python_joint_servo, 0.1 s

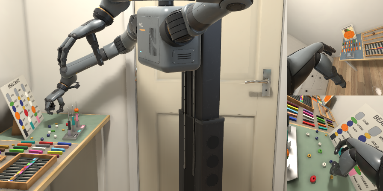R joints -11 68 -8 75 110 -38 -57, 432 -587 76, 6 4 -100, 95 31 7, 13, tips 17 26 108, 26 67 109, 6 44 75, -13 40 66. L joints 78 118 -65 128 -87 56 -143, 464 274 471, 6 -1 -100, -100 0 -6, 96, tips 17 13 122, 29 -106 123, 6 -107 125, -18 -107 121. Torso joints 804. Base. Camera 722 1417 639, -36 -90 -23, -93 38 -2
right.servo_j([-0.190, 1.192, -0.134, 1.314, 1.917, -0.666, -0.989])
right.gripper.move(0.013)
right.move_thumb(0.017, 0.026, 0.108)
right.move_index(0.026, 0.067, 0.109)
right.move_middle(0.006, 0.044, 0.075)
right.move_ring(-0.013, 0.040, 0.066)
left.servo_j([1.362, 2.052, -1.136, 2.230, -1.525, 0.975, -2.499])
left.gripper.move(0.096)
left.move_thumb(0.017, 0.013, 0.122)
left.move_index(0.029, -0.106, 0.123)
left.move_middle(0.006, -0.107, 0.125)
left.move_ring(-0.018, -0.107, 0.121)
torso.move(0.804)
base.move(0.000, 0.000, 0.000)

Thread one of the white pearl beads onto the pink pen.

right.servo_j([-0.062, 1.093, -0.143, 1.129, 1.921, -0.819, -1.211])
right.move_thumb(0.018, 0.026, 0.108)
right.move_index(0.026, 0.066, 0.108)
right.move_middle(0.006, 0.044, 0.074)
left.servo_j([1.362, 2.057, -1.137, 2.232, -1.523, 0.973, -2.501])
